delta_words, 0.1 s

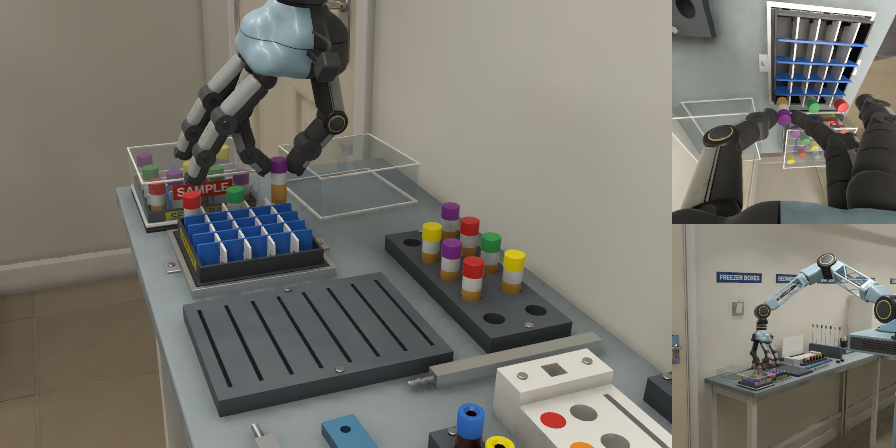R -60 277 809, -14 99 10, -93 -9 -36, 15, tips 0 -20 176, 30 100 173, 0 18 178, -30 100 173. Camera 370, 1 41 91, 100 -1 0

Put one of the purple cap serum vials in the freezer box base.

R down 11 close 15t500504499i500500500m500493498r500500500
